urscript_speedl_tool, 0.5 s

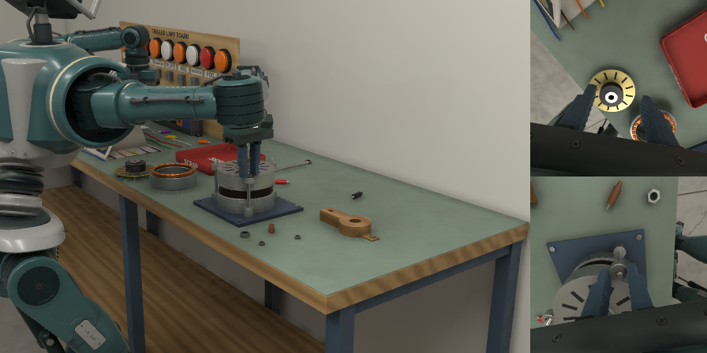R -37 444 1496, 0 100 0, -75 1 -67, 22. L -354 394 1927, 1 100 1, 99 -1 -16, 56. Base. Camera 1412, 0 29 96, 100 0 0

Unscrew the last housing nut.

speedl(in_tool([0.031, -0.023, -0.002, 0.00, 0.00, -0.01]), a=5) # right
rq_move(204) # right
speedl(in_tool([0.000, 0.000, 0.000, 0.00, 0.00, 0.00]), a=5) # left
rq_move(126) # left
set_base([0.000, 0.000, 0.000])
